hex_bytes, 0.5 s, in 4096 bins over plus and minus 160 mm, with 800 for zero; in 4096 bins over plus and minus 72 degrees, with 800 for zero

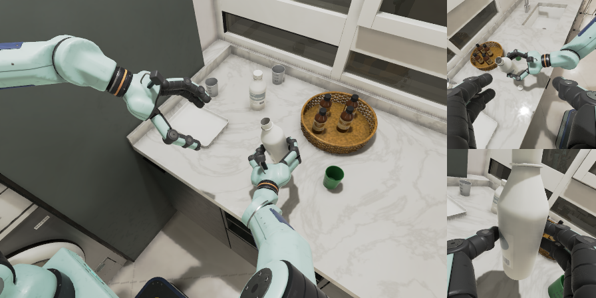R 102 738 509, 25 27 93, 93 -34 -15, 67, tips 0 -46 176, 15 43 178, -15 42 178. L -114 500 440, 72 69 0, -10 11 -99, 104, tips 0 67 177, 15 -60 178, -15 -60 178. Camera 934, -8 82 57, 100 10 0

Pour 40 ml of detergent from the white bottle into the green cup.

6C2DD580173A7D4705A8D8008008008008008008008008008B87F8D8982077E7765808007D88008008077FA8008077FA
